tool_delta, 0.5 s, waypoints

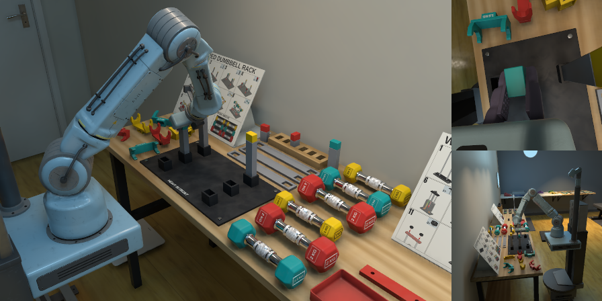R -148 605 1312, -43 71 56, 80 1 61, 19. Base. Camera 745, -1 47 88, 100 2 0

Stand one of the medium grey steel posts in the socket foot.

R481500518500500500481
